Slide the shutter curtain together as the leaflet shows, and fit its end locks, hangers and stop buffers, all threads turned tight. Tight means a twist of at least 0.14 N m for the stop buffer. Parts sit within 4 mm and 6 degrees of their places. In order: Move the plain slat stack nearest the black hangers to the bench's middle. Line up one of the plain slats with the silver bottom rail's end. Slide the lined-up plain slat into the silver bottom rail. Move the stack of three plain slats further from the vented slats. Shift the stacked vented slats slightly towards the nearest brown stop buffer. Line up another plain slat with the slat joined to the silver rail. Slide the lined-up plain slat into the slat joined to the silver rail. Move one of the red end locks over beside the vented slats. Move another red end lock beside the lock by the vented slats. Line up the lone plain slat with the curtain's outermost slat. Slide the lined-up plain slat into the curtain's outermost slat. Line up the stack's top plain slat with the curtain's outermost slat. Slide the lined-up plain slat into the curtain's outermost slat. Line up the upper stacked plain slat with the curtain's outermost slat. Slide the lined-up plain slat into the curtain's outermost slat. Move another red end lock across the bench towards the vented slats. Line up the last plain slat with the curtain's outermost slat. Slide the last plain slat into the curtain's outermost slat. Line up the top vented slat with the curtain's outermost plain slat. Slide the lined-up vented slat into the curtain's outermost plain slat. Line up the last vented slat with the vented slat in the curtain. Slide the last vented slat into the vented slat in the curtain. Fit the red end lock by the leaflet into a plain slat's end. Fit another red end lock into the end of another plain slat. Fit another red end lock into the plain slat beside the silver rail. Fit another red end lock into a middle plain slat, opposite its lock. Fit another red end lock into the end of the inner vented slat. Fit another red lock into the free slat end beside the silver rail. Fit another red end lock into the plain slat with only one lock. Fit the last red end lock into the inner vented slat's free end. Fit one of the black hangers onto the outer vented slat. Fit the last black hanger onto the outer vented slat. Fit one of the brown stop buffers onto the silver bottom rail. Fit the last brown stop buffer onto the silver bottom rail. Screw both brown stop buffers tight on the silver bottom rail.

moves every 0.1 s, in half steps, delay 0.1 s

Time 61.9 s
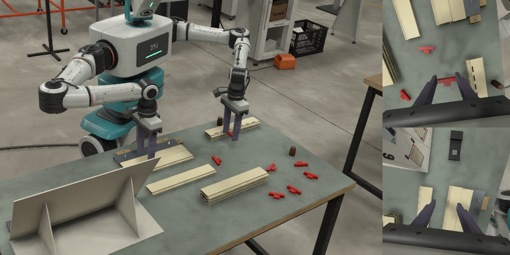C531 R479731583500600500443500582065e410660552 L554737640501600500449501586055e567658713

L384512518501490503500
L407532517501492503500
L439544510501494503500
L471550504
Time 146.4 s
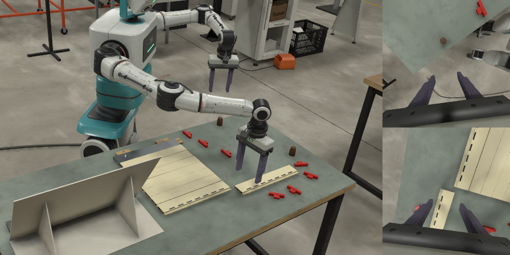C531 R574739575499600501440499580082e501667584 L552723716499599510401500487067e530654781

hold
R502502499
hold
hold
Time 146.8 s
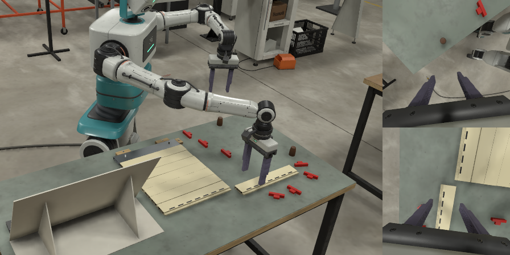C531 R576740576499600500445499583082e503667586 L552723716499599510401500487067e530654781

hold
R499526498
R496550498499498498500
R499556498
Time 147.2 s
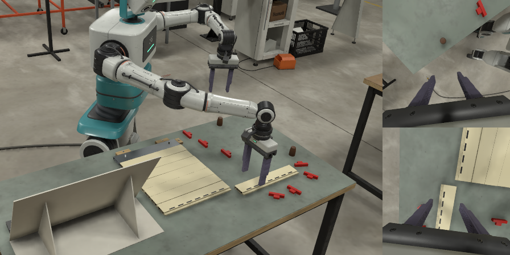C531 R576744576499600500444500583082e502670586 L552723716499599510401500487067e530654781

R499544498
R500526500
hold
hold
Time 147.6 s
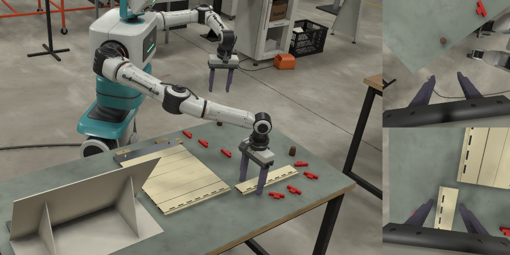C531 R576752576500600500444500583082e502673587 L552723716499599510401500487067e530654781

hold
R501498502500500500462
hold
R500500500
hold
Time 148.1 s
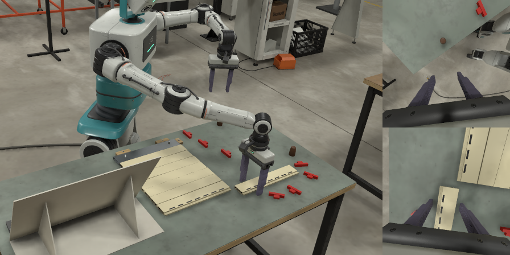C531 R576752576500600500444500583082e503673587 L552723716499599510401500487067e530654781

hold
hold
hold
hold
R500482500
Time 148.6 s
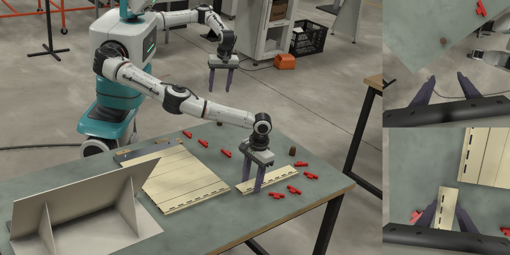C531 R576752576500600500444500583055e503673587 L552723716499599510401500487067e530654781

R500448500
R497436497
R486458491
R485494489
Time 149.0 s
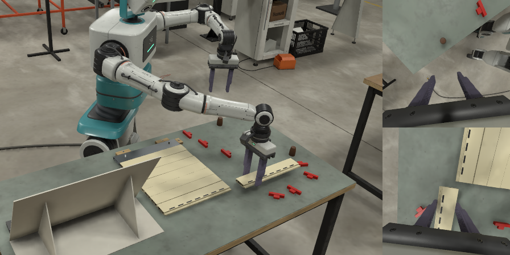C531 R575742575500600499444501583055e500668583 L552723716499599510401500487067e530654781

R493524492
R500532500
hold
hold
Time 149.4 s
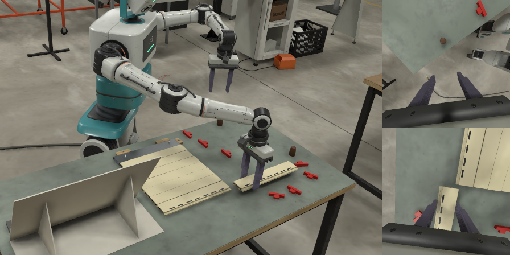C531 R574746574500600500444500583055e500670582 L552723716499599510401500487067e530654781

R502498499
R502500499502500499500
R500500500
hold
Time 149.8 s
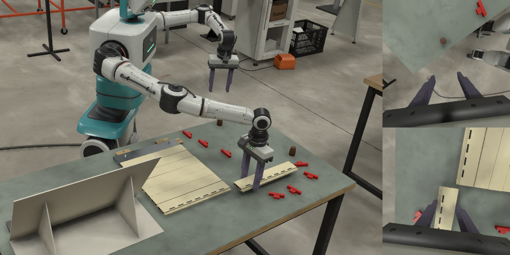C531 R574746574500600500444500583055e500670582 L552723716499599510401500487067e530654781

hold
R500512500
R500524500
R500526500
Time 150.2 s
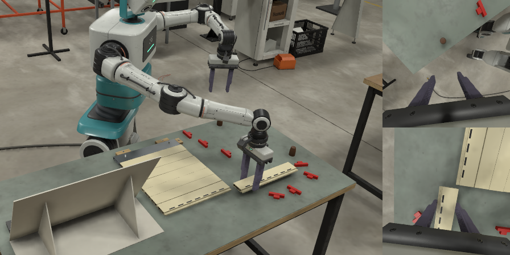C531 R574749574500600500444500583055e500671583 L552723716499599510401500487067e530654781

R496522498
R490512495
R485502489
R477500483
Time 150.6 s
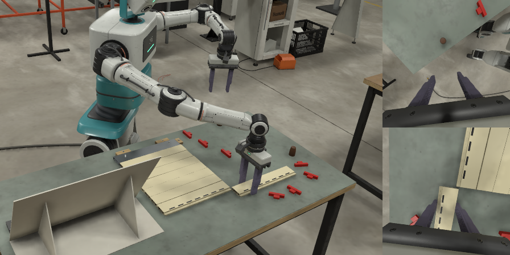C531 R572752573500600500444500583055e498672581 L552723716499599510401500487067e530654781

R472500480
R467500478
R466500479
R478502487
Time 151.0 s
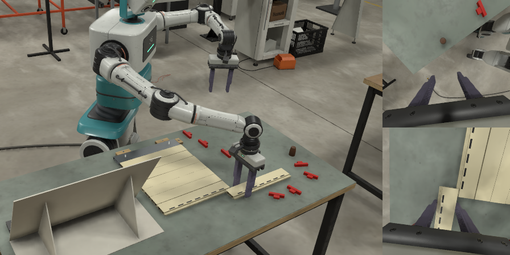C531 R565752568500600500444500583055e491672573 L552723716499599510401500487067e530654781

hold
R500502500
hold
R500502500500500500510
hold
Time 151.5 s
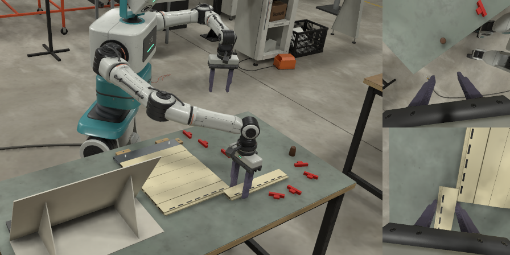C531 R564752568500600500444500583055e490672572 L552723716499599510401500487067e530654781

hold
hold
R500498500
R500486500
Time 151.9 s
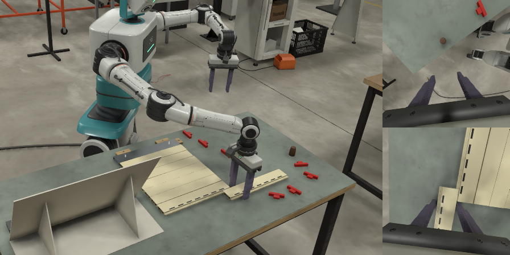C531 R564752567500600500444500583065e490672572 L552723716499599510401500487067e530654781

R503474497
R512482484
R523496469
R523504469
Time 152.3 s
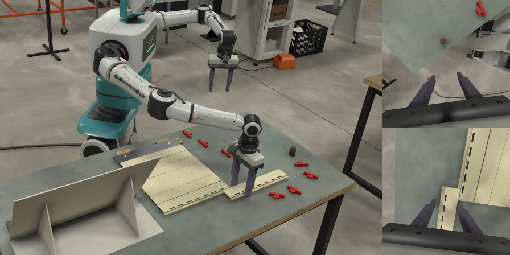C531 R567749564500600500444500583065e493671575 L552723716499599510401500487067e530654781

R516504476
R507504486
R498506491
R470506478
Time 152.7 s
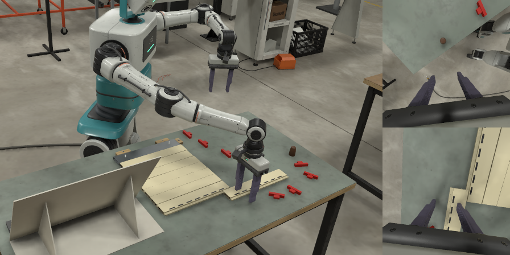C531 R569749561500600500444500583065e497671579 L552723716499599510401500487067e530654781

R440506456
R421506444
R415506442
R412506442
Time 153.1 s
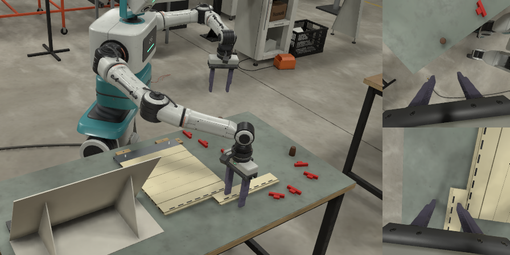C531 R554749551501600500444500583065e481671564 L552723716499599510401500487067e530654781

R412506442
R410506440
R410506440
R412506442
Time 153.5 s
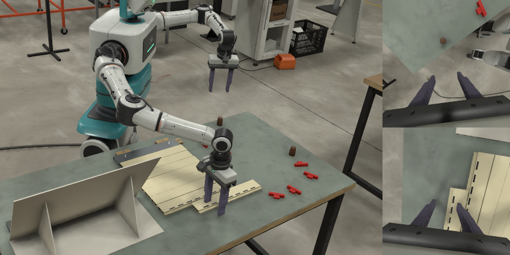C531 R536749538501600500444500583065e463669556 L552723716499599510401500487067e530654781

R411506445
R420506451500498500500
R433506460
R459506477
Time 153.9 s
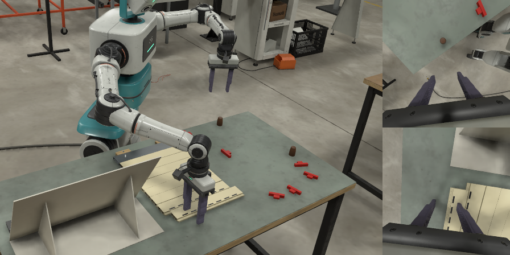C531 R519749528501600500443500582065e449667552 L552723716499599510401500487067e530654781

hold
R496506498
hold
R497504497
R497494497
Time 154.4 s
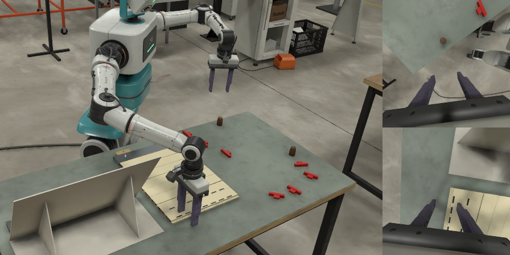C531 R518749527501600500443500582065e448667552 L552723716499599510401500487067e530654781

R497480500498498501500
R500450506498494501500
R499424517500486500500
R496410541498464501500
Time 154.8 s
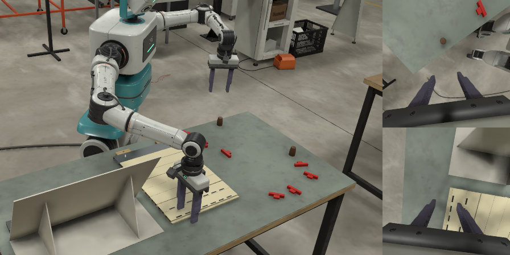C531 R517742528500600500440500580065e446665551 L552723716499599510401500487067e530654781

R493408565495440504500
R493410580494424505500
R493412586494416505500e492480497
R493412589495414504500e498482501
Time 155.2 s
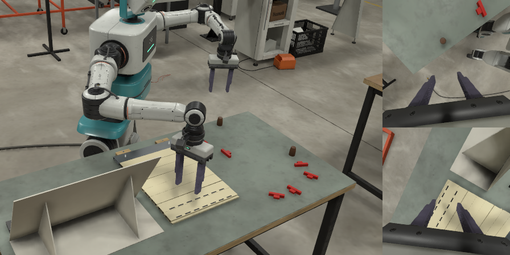C531 R516722542499600495410501545065e442661551 L552723716499599510401500487067e530654781

R493412592495414504500e505482503
R494412590494416502500
R495412592494416502500
R497414593494414500500
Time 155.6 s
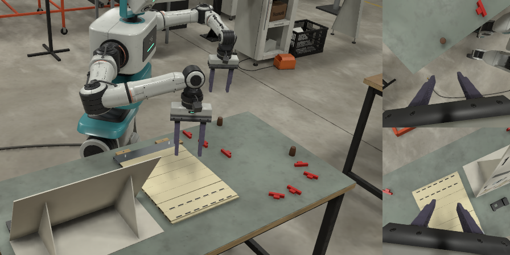C531 R515702561503599490402501482065e444657551 L552723716499599510401500487067e530654781

R497414593496414498500
R495414592496416498500
R497418588496420498500e538462510
R498432574497434497500e529456512
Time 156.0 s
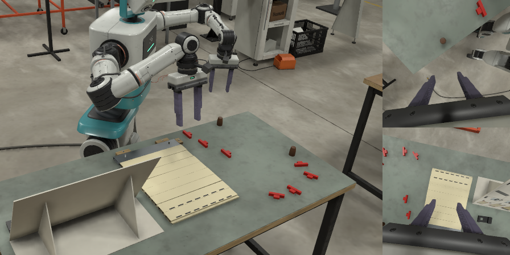C531 R514683581512599489431500427065e451651552 L552723716499599510401500487067e530654781

R498450555499452498500e519464510
R499474530500472500500
R501492510
hold
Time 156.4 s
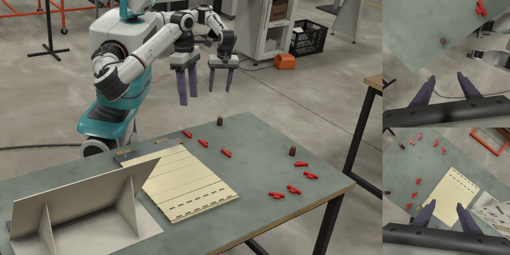C531 R514674590516598492457500410065e454646554 L552723716499599510401500487067e530654781

hold
B500500499
B500500491
B499500477
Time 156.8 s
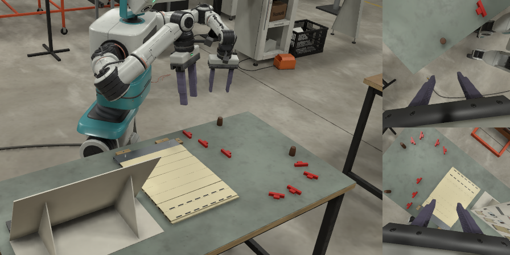C531 R513674590515598492456500410065e452646554 L552723715499599510401500487067e531654780

L500500497 B498500461
R497500497 B497500447
B496500438
L499500499 B496500433
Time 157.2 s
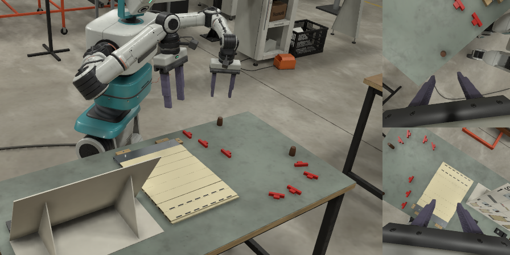C531 R496674580514598490443500418065e431646553 L553723698500599510400500502067e543654765

B497500433
B497501437
B497501445
B498500457
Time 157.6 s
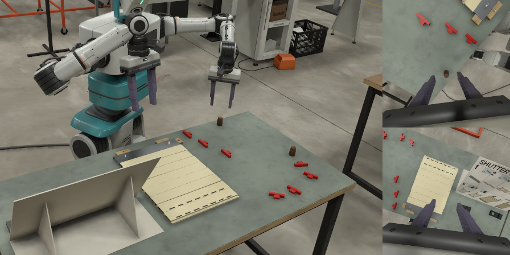C531 R472674571512598488428500431065e403646557 L551723676502599510402500521067e554654744

B499500473
L502500501 B499500489
R504500502 L503500504
hold
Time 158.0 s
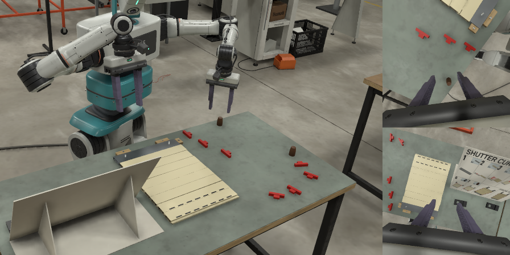C531 R466674570512598487425500434065e396646559 L550723670503599510404500526067e556654738

L500500500
hold
hold
hold
R491500478502530501540e489490504
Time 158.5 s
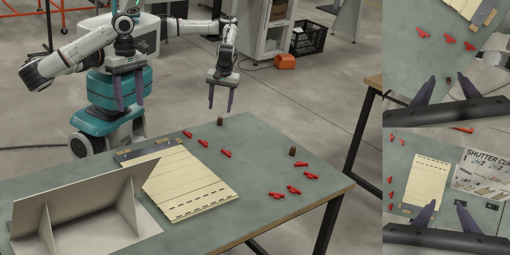C531 R466674570511598487425500434065e397646559 L550723671503599510404500526067e556654739

R481500451504562502540e483482507
R474498434504584502540e480476510
R469498425504598502540e481472511
R469498421504604500540e486472511
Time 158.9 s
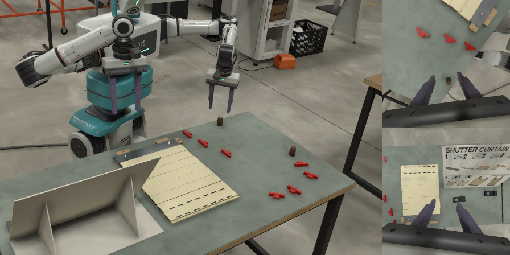C531 R462674559503599486402500478068e393641561 L550723671503599510404500526067e556654739

R469500421505604498540e491478509
R471498422504604497527e497480507
R470498423503604499500e503486504
R472498424504604497500e508488502
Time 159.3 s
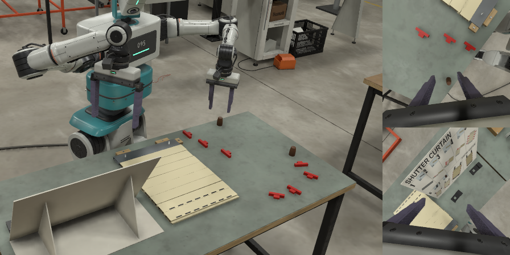C531 R455674542495600492416500554128e392637563 L550723671503599510404500526067e556654739

R475500423502604496500e511492501
R476498422500604496500e513494500
R476498422500604496500e519494498
R476500422498604495500e521492497
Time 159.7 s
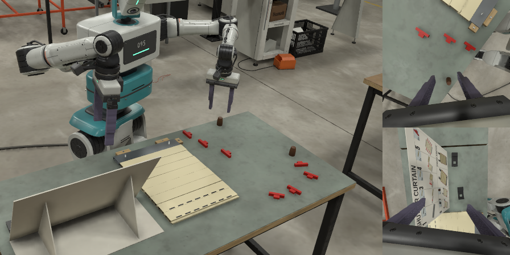C531 R450674527493600499471499596128e394635563 L550723671503599510404500526067e556654739

R476500422495604496500
R477498422495600496500
R480500426495594496500
R484500437495580497500
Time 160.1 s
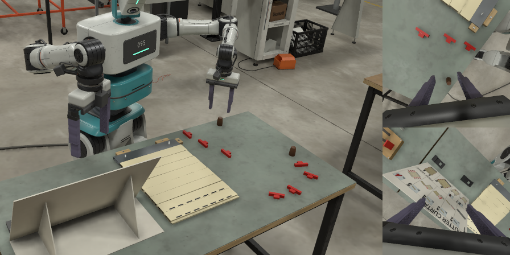C531 R443673508498600502555499583128e403633562 L550723671503599510404500526067e556654739

R487500449495562497500
R494500471496536498500
hold
hold
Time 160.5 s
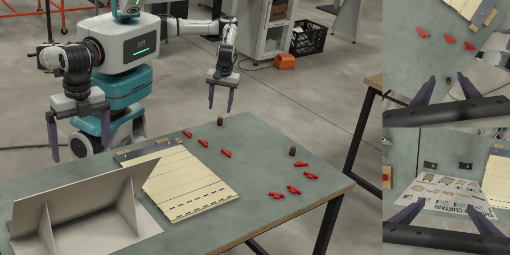C531 R441673499501600501583499556128e409632562 L550723671503599510404500526067e556654739

hold
R500500500
hold
R519500507499484502462
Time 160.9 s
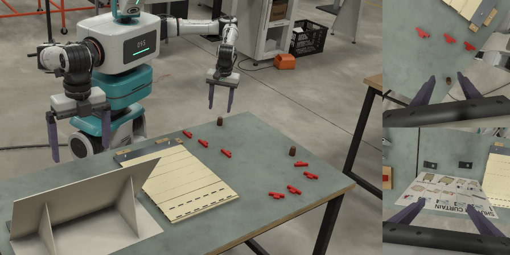C531 R441673499500600500583500556128e409632562 L550723671503599510404500526067e556654739

R553500519499456502500
R585498530500432500500
R605500540500414500500
R616500545500406500500
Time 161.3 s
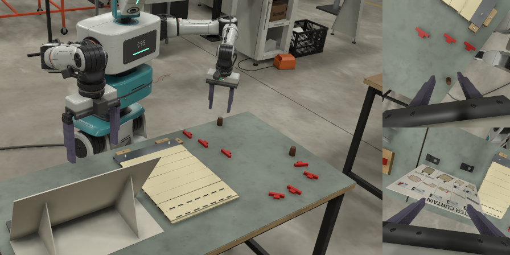C531 R451673503500600500563500578120e413632562 L550723671503599510404500526067e556654739

R619500544500404500500
R619502544501402498500
R615508547501402498500
R609522550500404500500
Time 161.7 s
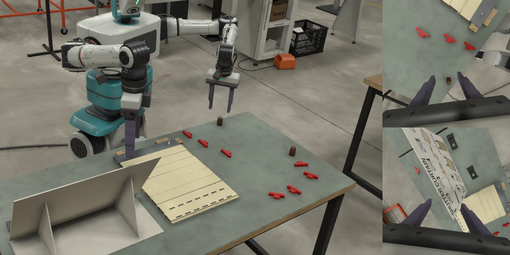C531 R480673514500600500485500599090e433631566 L550723671503599510404500526067e556654738

R600542555500404500500e553510514
R586564557500408500500
R568584557501418498500
R554594559501424498500
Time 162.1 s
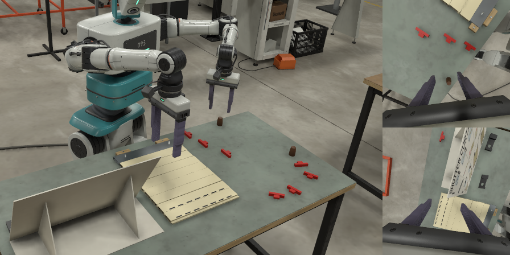C531 R501684526499600499424500565090e440635567 L550724671503599510404500526067e556654739

R547598558501428498500
R547600558501430498500
R547600558501430498500
R547600558500428500500
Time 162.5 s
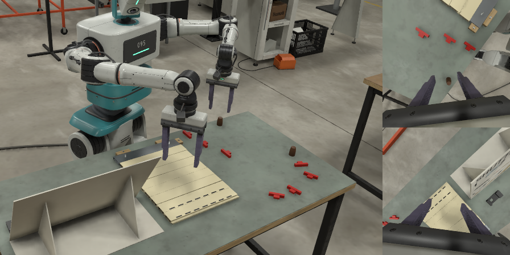C531 R512706539500600499401500516090e441644565 L550723671503599510404500526067e556654739

R546600560502428501500
R546600558500432500500
R545598555501434498500e535540515
R535588543501448498500
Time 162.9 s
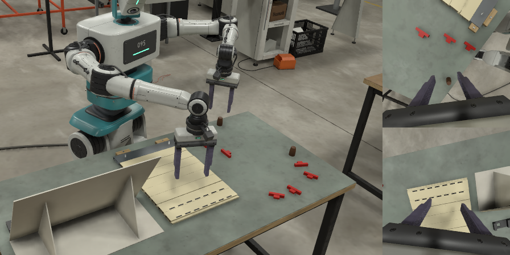C531 R522728552500600500407500463090e450654567 L550723671503599510404500526067e556654739

R521574526500468500500
R510550511500484500500
R504520502
R502502501
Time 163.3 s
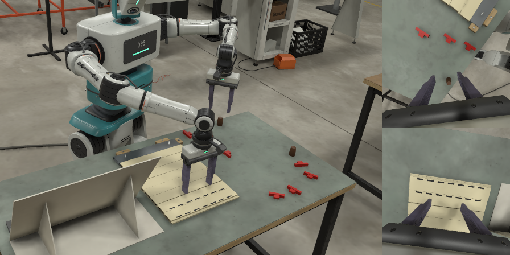C531 R526742557499600500418500443090e453659569 L550723671503599510404500526067e556654739

hold
hold
R494518495
R490536493501502498500
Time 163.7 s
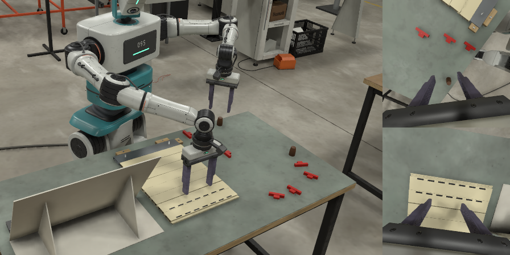C531 R526742557500600500417500444090e453660569 L550723671503599510404500526067e556654739

R491538496
R497526496
R496514498
R494504499498498499500
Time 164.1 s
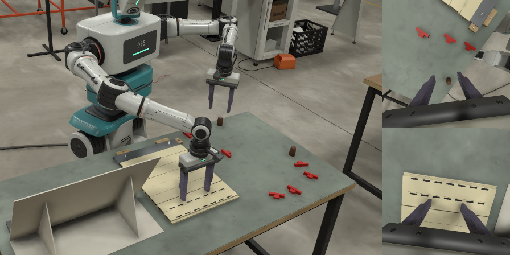C531 R524749556500600501417501444090e452663568 L550723671503599510404500526067e556654739

hold
hold
hold
R498492499
